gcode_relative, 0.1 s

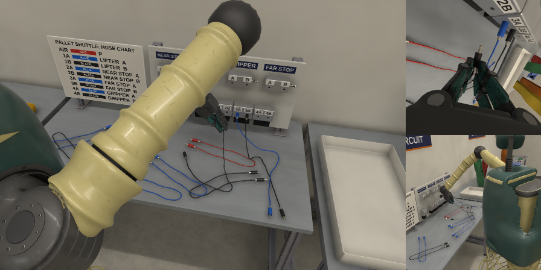R 828 -78 912, 32 -51 -79, 35 -72 61, 13. Base. Camera 3 -553 1665, 62 43 -65, 59 -81 3

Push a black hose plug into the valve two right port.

G91 G1 X8.2 Y3.9 Z0.0 A0.0 B-0.1 C-0.1 S0.0
